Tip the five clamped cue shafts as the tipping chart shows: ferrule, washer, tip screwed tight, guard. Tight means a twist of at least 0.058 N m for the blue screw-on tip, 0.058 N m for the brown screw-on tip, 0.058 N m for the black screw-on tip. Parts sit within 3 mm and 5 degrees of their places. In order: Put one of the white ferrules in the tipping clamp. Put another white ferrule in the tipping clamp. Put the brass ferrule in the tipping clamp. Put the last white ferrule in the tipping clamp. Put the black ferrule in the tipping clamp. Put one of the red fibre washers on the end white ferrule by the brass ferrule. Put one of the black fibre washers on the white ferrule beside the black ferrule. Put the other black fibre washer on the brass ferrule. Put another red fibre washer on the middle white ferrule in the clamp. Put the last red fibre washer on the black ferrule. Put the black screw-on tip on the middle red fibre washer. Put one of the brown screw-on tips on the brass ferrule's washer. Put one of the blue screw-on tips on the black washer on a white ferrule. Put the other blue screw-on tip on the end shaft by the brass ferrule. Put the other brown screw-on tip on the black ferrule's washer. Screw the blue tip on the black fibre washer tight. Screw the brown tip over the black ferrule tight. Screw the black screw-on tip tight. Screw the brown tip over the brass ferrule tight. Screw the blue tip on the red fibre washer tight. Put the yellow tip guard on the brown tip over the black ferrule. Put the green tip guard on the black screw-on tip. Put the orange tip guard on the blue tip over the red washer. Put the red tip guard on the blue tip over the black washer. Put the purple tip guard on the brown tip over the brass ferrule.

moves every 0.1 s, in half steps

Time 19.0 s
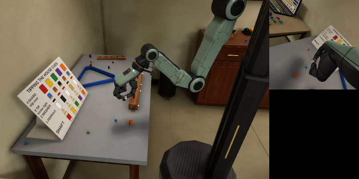C534 R488653453497600499404497473001t522539628i525566631m508554576r486552567e584649486

B500500454
R500500503 B500500450
B500500446
B500500443
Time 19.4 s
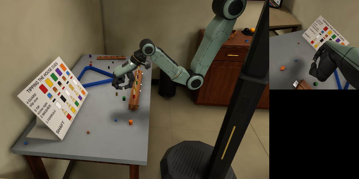C534 R485653475497600499401497488001t522539628i525566631m508554576r486552567e584649493

B500500439
B500500437
B500500435
B500500433
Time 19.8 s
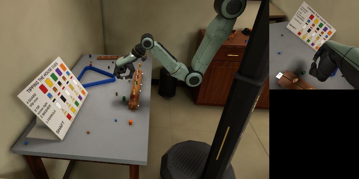C534 R485653503497600500400497508001t522539628i525566631m508554576r486552567e586649501

B500500432
B500500431
B500500431
B500500432
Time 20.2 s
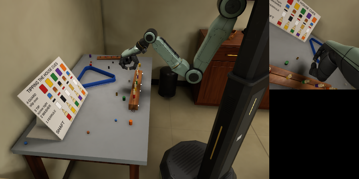C534 R492653533497600501404497529001t522539628i525566631m508554576r486552567e591649509

B500500433
B500500434
B500500436
B500500438
